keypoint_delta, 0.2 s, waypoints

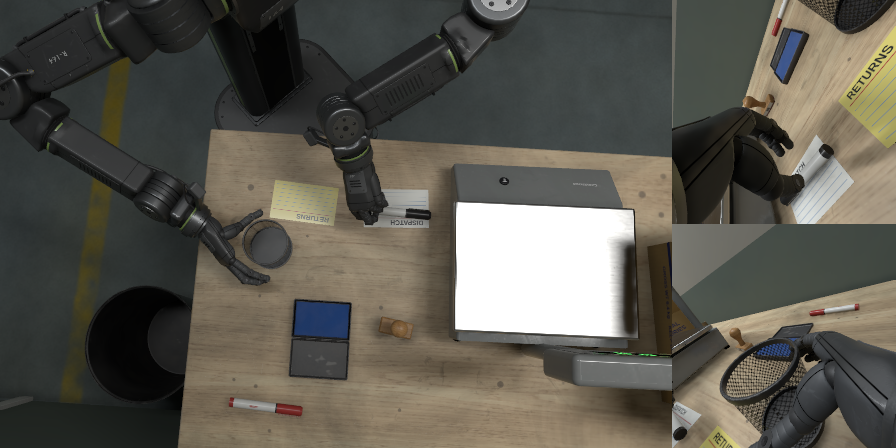R -132 992 115, 89 44 10, 11 0 -99, 81, tips 12 -21 97, 18 99 98, 3 101 99, -11 101 96, -24 94 81. L 66 990 197, 43 90 -3, 5 0 100, 30, tips 12 -18 104, 20 -60 105, 6 -60 105, -9 -34 56, -18 -33 50. Camera 1052, 0 99 16, 100 0 0

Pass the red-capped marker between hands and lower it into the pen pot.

R482492497500500496499500505t500511507i500488507m500488507r500488507l500486508 L509483497482508503482505490t500503500i500497500m500497500r500500499l500500500
